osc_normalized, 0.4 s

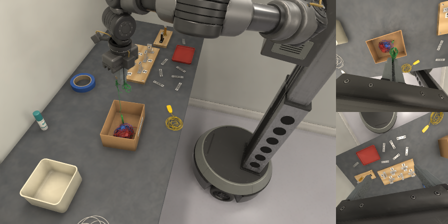R 510 89 331, 0 0 -100, 0 100 0, 110. L 547 484 251, 4 2 -100, -27 -96 -3, 3. Camera 212 991 790, 20 -62 -76, -93 -37 6

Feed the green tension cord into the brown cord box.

[0.000, 0.000, 0.000, 0.000, 0.000, 0.000, -1.00, 0.000, -0.001, -0.528, -0.008, 0.033, 0.000, 1.00]
